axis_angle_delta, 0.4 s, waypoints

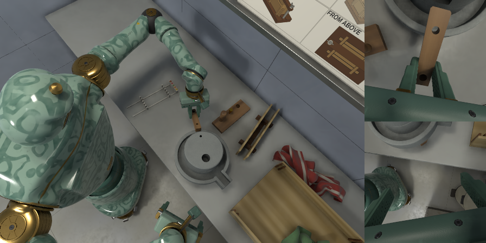R 495 -136 237, 12 40 -91, 96 -29 -1, 110. L 465 262 143, 11 -28 -95, -93 -37 0, 23. Base. Camera 480 -137 982, -6 39 -92, 98 20 2

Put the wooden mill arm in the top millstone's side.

right position: 0.0 0.0 0.0
left position: 0.3 -1.0 -0.1; rotation: 0.99 0.15 0.02 2.1; gripper: 0.0
base: 0.0 0.0 0.0
